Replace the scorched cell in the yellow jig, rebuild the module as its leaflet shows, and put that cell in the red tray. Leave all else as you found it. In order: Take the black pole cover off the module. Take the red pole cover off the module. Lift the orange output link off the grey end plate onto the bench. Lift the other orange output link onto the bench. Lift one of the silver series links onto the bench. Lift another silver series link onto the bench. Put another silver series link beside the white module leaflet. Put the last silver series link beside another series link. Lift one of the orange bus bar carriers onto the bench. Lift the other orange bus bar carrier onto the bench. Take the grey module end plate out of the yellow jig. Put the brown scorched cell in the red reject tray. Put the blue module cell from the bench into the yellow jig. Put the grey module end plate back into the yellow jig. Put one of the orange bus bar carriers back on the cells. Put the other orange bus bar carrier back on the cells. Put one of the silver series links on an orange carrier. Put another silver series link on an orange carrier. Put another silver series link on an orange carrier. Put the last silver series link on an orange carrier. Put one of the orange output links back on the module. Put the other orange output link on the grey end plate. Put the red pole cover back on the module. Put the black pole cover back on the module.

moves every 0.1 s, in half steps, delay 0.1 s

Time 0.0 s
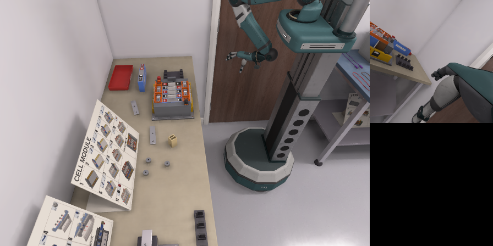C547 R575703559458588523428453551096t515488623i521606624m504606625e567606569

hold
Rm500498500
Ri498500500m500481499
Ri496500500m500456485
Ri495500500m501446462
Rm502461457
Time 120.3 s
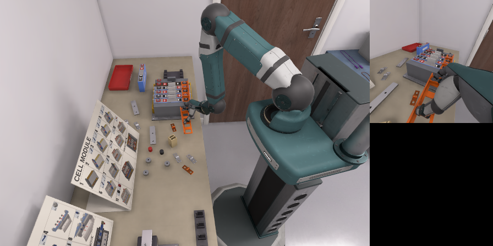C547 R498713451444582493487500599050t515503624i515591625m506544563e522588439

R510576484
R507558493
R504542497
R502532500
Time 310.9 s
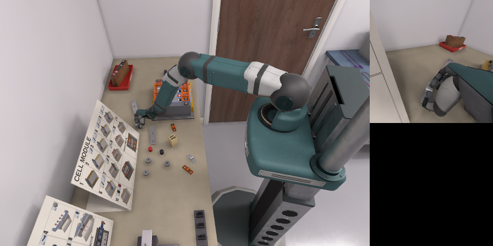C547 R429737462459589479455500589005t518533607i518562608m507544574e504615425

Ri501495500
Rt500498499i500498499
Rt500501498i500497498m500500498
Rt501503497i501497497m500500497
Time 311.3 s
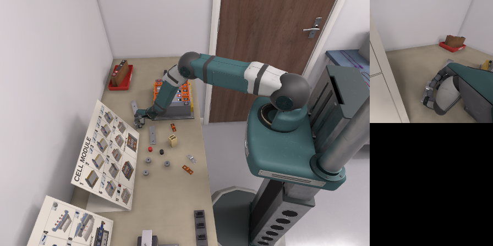C547 R429737462459589479455500589001t517535607i519557609m507544574e504615426

Rm500500497
Rt501505498i501496498m500500497
Rt500504499m500500497
Rm500500497
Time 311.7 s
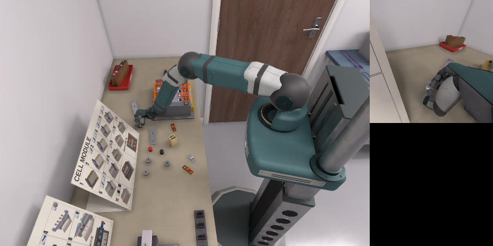C547 R429737462459589479455500589000t518535605i519557607m507544570e504615425

Ri500495498m500500497
Rm500500497
hold
Rt501505498m500500497
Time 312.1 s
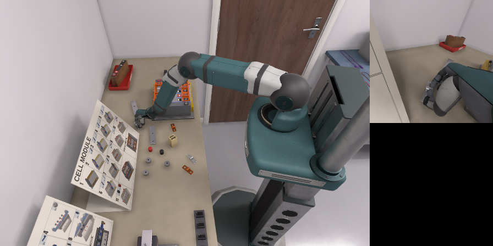C547 R429737462459589479455500589000t518535606i519556608m507544566e504615426

hold
R500496500
R500490500m500501499
R500480500
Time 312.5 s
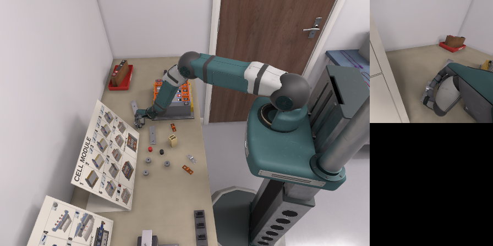C547 R429736462459589479455500589000t518535606i519556608m507544563e504615426

R500472500
R500470500
R500472500
R500478500
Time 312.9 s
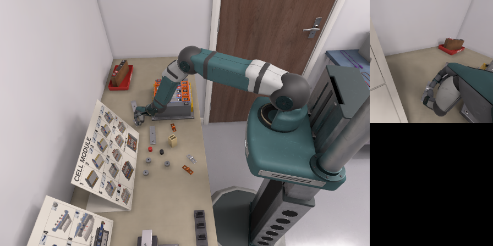C547 R429731462459589479455500589000t518535606i519556608m507545563e504610426

R498484500
R500492498
hold
hold
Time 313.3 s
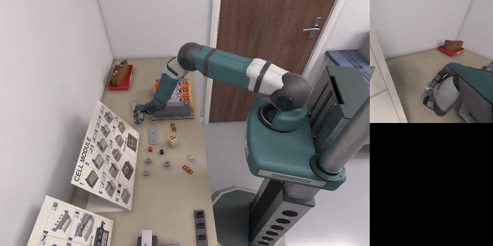C547 R429728461459589479455500589000t518535606i519556608m507545563e504606426

hold
R500478500
R500456502
R507432507
R516420514500502500500
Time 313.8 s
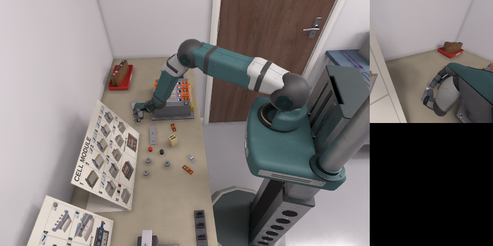C547 R429723462459589479455500589000t518535606i519556608m507545563e505602425

R537420531500508498500
R558432550500512498500
R570448560500514498500
R575460568502514498500
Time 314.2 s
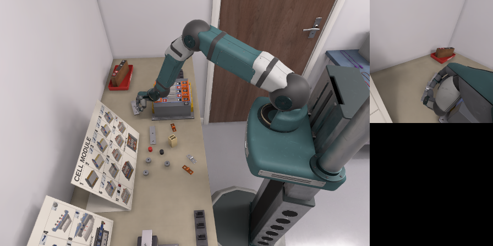C547 R437707468458589481459500591000t518535606i519556608m507545563e510586428

R579476571501516496500
R584492572499516496500
R584500574499518496500
R584500574500518498500
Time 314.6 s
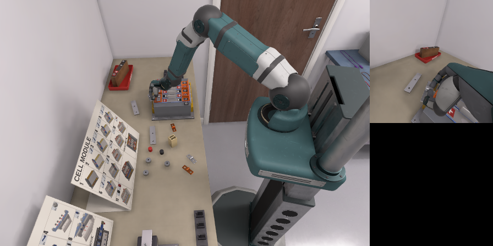C547 R453702483458590487470500596000t518535606i519556608m507545563e519579435

R586500576502518498500
R586500576501518496500
R586500576499518496500
R586498576500518498500
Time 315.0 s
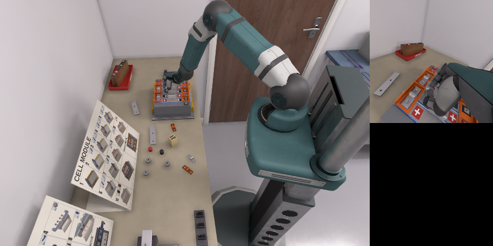C547 R470702499458590492483500599000t518535606i519556608m507545563e527578442

R586500574502518498500
R584500572501516496500
R572502564499514496500
R560504550500512498500
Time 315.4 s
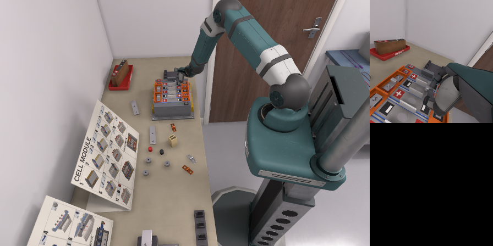C547 R488702515459591498496501600000t518535606i519556608m507545563e536579449

R539512533
R521520517502504500500
R511520508
R505516503
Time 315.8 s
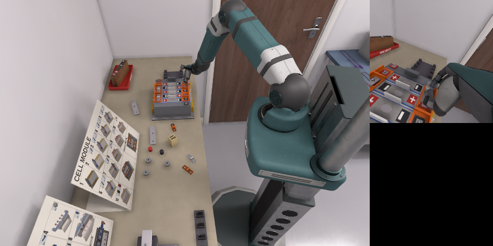C547 R496704522460592500502501600000t518535606i519556608m507545563e541582453

hold
hold
hold
Rt500504499
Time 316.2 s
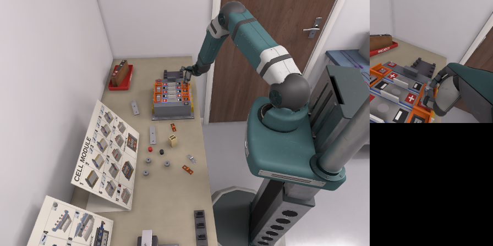C547 R497706523460592501502500600000t518535606i519556608m507545563e541584453

hold
hold
R502510500500498498500
R502518498497498496500
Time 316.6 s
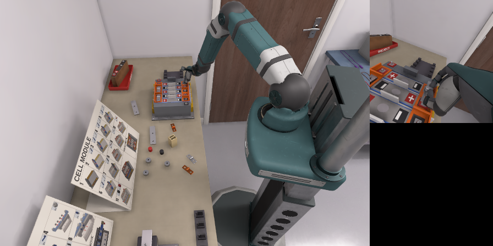C547 R497706523460592501502500600000t518535606i518556608m507545563e541583453

R500520498
R500516500
R500512500
R500510500
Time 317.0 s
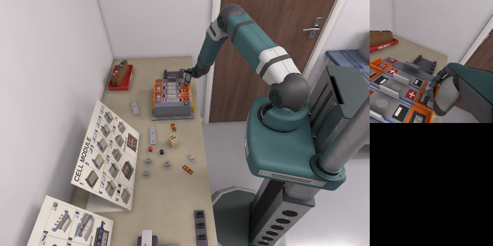C547 R497710522461592499501501600000t518535606i518556608m507545563e540586454

hold
hold
hold
hold
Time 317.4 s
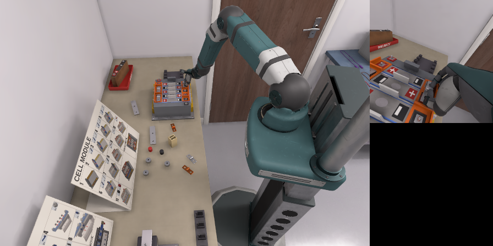C547 R497711522461592499501501600000t518535606i519556608m507545563e540588455

hold
Rt500502499i500497498
Rt501500500i500499500
Rt500498500i500502500
Rt500496501i500504500
hold
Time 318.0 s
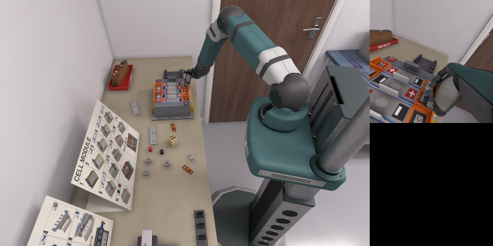C547 R497711522461592499501501600002t518534607i518557608m507545563e540588455

Rt500499500
Rt500501499i499501500
hold
R504496499
R510488501
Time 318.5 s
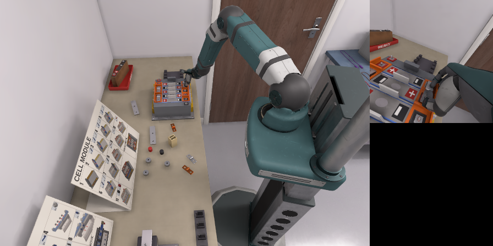C547 R497711522461592499501501600005t518533606i518560608m507545563e540587455

R514480500500502500500i500502500m500499504
R518476499500502500500m500498507
R516476500500502500500i500501500m500498507
R514484498500502500500m499500506
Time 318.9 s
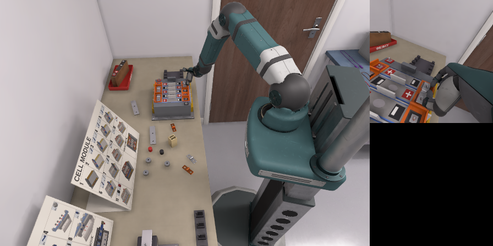C547 R500708523461592500502501600005t518533606i518562608m507544567e542584454

R508490501m499501504
Rm500500502
Rm500500502
hold
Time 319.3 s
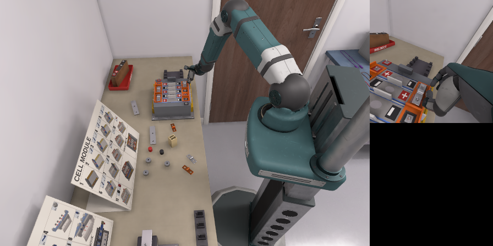C547 R501705523461592501503501600005t518533606i518562608m506543573e543581454

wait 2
R501490480t500499500i500501500
R501484455500498500500
R503486427500494500500
R506494404500494500500
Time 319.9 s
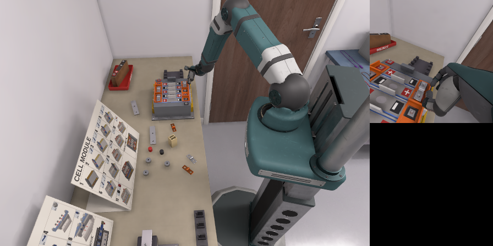C547 R502703516461592500502501600006t518532606i518563608m506543574e542576451

R506500394500492500500
R504500388500490500500
R504500388500490500500
R503502386498490500500
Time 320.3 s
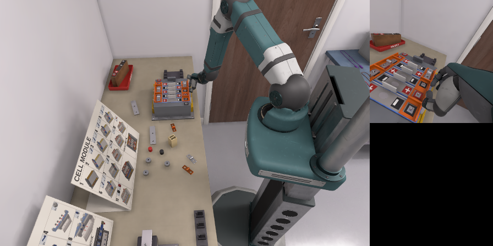C547 R504703497461592499497500600007t518532606i518563608m506543574e540571447

R504504388498488500500
R502510389500488500500
R502518391500486502500
R502530391498486502500
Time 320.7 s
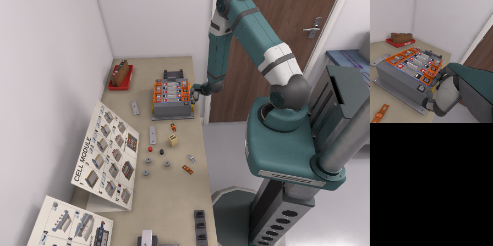C547 R505703473461592495488500599007t518532606i518563608m506543574e536568443

R502538394498484500500
R503544396498484500500
R503546398500482502500
R503546396500480502500
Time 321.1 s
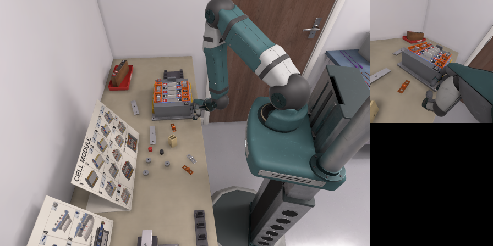C547 R507712448462592490476501597007t518532606i518563608m506543574e523581440

R501546397498478500500
R503546398498478500500
R503546400500476502500
R502542407500476502500
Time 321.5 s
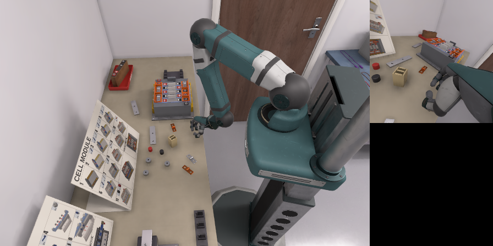C547 R508721429463592485463500593007t518532606i518563608m506543574e514593435

R501534423498478500500
R501526441498482500500
R502520459500488500500
R500514472500492500500
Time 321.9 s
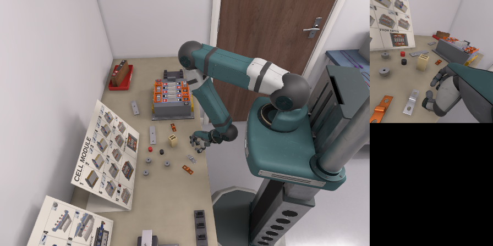C547 R509728413466592479449500586007t518532606i518563608m506543574e504606425

R500512484500496500500
R499510494
R500506498500500500500
hold
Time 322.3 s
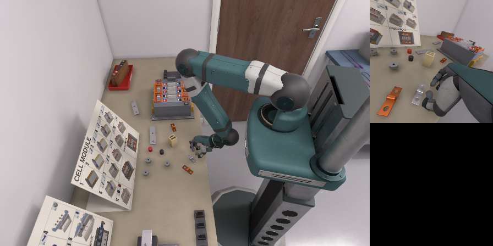C547 R509731409466591478445500584007t518532606i518563608m506543574e502611422

hold
hold
hold
R489506494500496500500
R480514487500492500500
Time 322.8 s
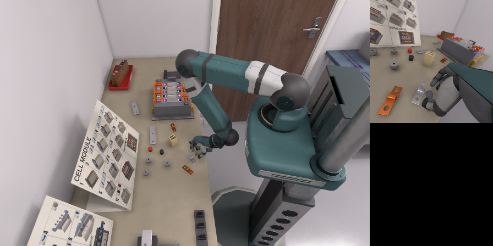C547 R509731409466591478445500584007t518532606i518563608m506543574e502611422

R480520487500492500500
R486522490
R493518495500498502500
R498512498
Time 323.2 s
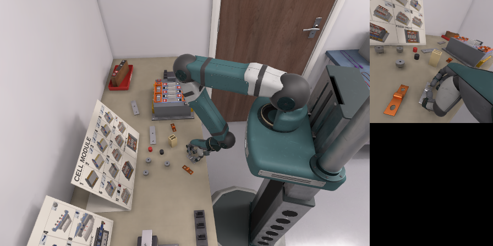C547 R506736406467591476441500581007t518532606i518563608m506543574e500613418

R498506500500500500500
R500502500
hold
hold
Rt499505500i500495500
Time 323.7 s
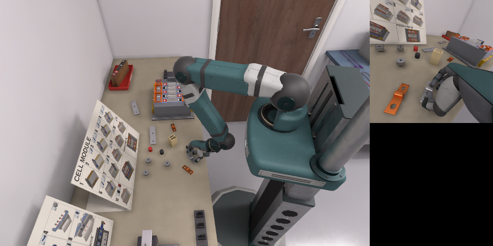C547 R505737406467591476441500581007t518532606i518563608m506543574e500615418

hold
Rt500504500i501495500
Ri501495500
Rt500497500i500499499
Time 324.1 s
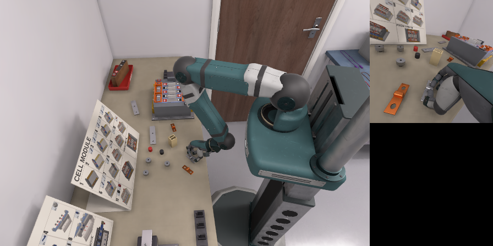C547 R506737406467591476441500581000t517536606i519558608m506543574e500615418

Rt500500499i500497498m500500498
Rt501503497i501496497m500500497
Ri501497498m500500497
Rt501505498i501496498m500500497
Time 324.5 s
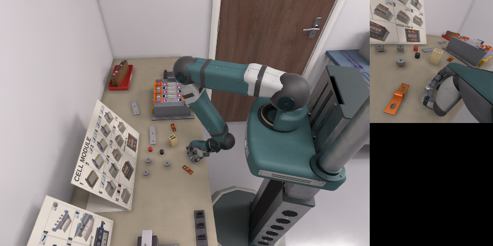C547 R505737406467591476441500581000t518535605i519557607m506543572e500615418

Rm500500497
Rt500504499m500500497
Rm500500497
Rt500504498m500500497
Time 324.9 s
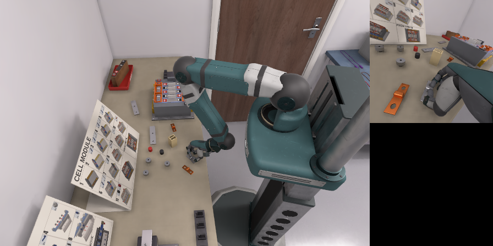C547 R506737406467591476441500581000t518535606i519557607m506543568e500615418

hold
R500498500m500500497
R500492500
R500486500
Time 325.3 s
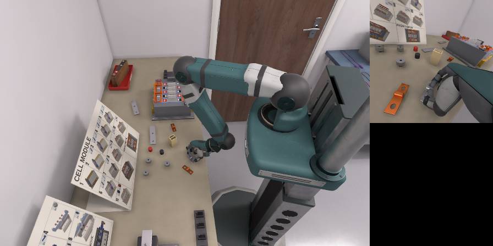C547 R506736406467591476441500581000t518536605i519557607m506543564e500615418

R498476500i500495498m500501499
R500470500
R500472498
R500476498
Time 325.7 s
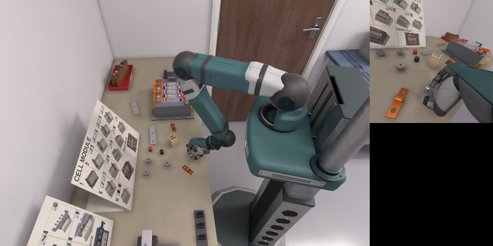C547 R505731406467591476441500581000t518535606i519556608m506544563e500610418

R500482500
R500488500
hold
R500498500
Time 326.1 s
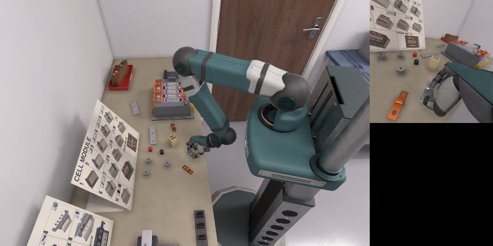C547 R505728406467591476441500581000t518535606i519556608m506544563e500606418

hold
hold
R498492516500506500500
R497482537500512500500
R497472563500520500500
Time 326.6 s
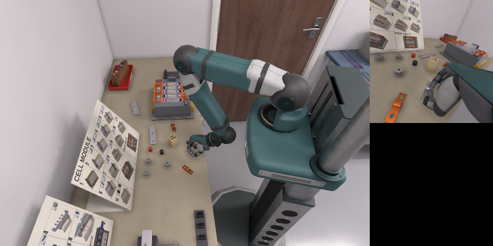C547 R505727408466591477443500582000t518535606i519556608m506544563e501605419

R496464581500526500500
R496460594500528500500
R496458596500526500500
R494456598500524502500
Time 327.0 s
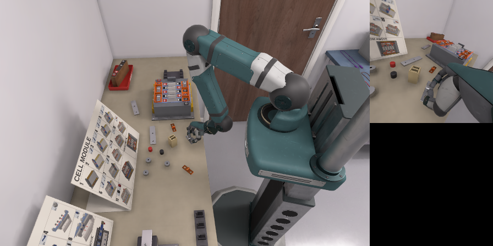C547 R504719426462591483459500591000t518535606i519556608m506544563e509593430

R495456600500524502500
R497458600500522500500
R497458600500520500500
R497460600500518500500
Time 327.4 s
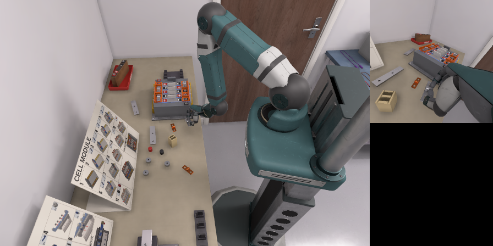C547 R502709449459590489476501597000t518535606i519556608m506544563e524575438

R497462602500518500500
R497470604502516502500
R496480606502516502500
R496490608500514500500
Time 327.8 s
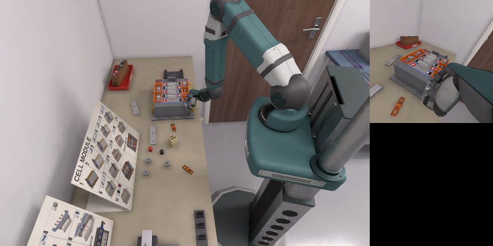C547 R500703468457590494487500599000t518535606i519556608m506544563e531569440

R496496608500514500500
R498498607500514500500
R497500604500512502500
R499502587502510502500
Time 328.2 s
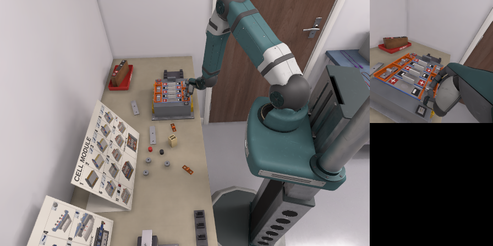C547 R498702491456590498497501600000t518535606i519556608m506544563e536570444

R500504567502506500500
R502512542500504500500
R501520522
R503520508
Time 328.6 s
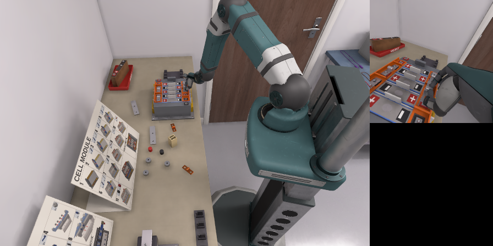C547 R498705503456590500502501600000t518535606i519556608m506544563e538576449

R503514504
hold
hold
R500500500
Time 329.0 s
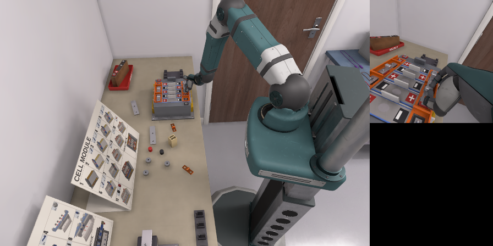C547 R498707504456590500502501600000t518535606i519556608m506544563e538578450

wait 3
R502508500
R502516500
R500518500
R500516500500500500500
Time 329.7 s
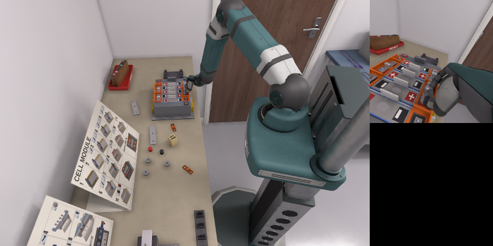C547 R498709504456590500502500600000t518535606i519556608m506544563e538579450

R500512500
R502510500
hold
hold
